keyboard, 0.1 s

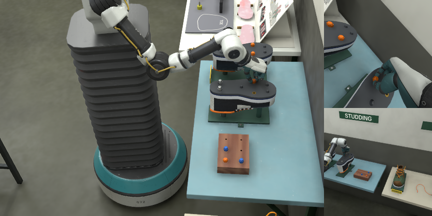R 281 1158 1304, 0 100 1, 98 0 18, 3, tips 14 33 124, 17 59 126, 7 44 67, -10 40 59, -21 40 54. Base. Camera 1338, -6 70 71, 100 8 0

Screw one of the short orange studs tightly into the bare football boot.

> e11 x3 middle 0 0 -2 little 0 1 -2
